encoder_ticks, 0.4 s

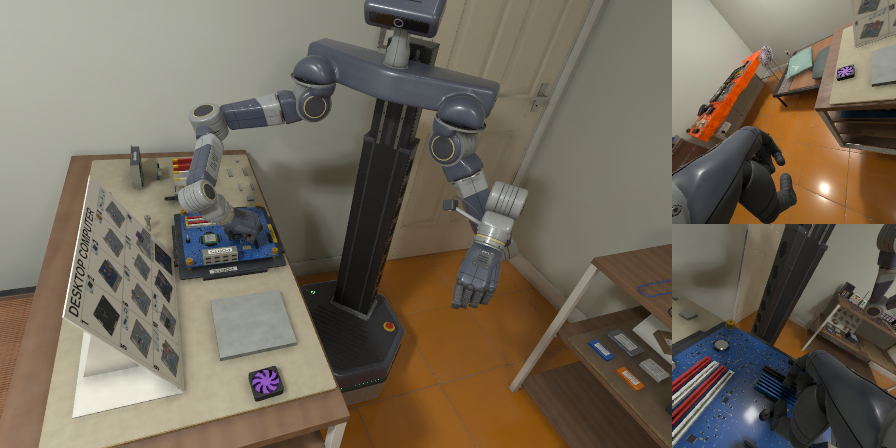R joints 51 72 -99 78 109 -101 -104, 365 -238 39, -18 -11 -98, -74 67 6, 8, tips 18 30 108, 18 62 110, 7 45 63, -10 43 56, -22 42 51. L joints 72 45 -46 116 46 -102 4, 431 353 183, 0 0 -100, -100 0 0, 4, tips 18 -33 107, 18 -61 108, 6 -43 74, -10 -40 66, -21 -39 59. Torso joints 540. Base. Camera 1140 304 797, -77 -27 -58, -42 90 14
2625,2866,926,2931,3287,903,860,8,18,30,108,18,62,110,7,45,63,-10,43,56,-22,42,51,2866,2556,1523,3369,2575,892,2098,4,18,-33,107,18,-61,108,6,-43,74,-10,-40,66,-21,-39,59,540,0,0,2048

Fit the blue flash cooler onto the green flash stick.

2624,2869,930,2930,3291,898,860,13,18,26,108,18,66,110,7,45,63,-10,43,56,-21,42,51,2866,2554,1521,3368,2573,893,2097,3,18,-33,107,18,-60,108,6,-43,74,-10,-40,66,-20,-40,58,540,0,0,2048
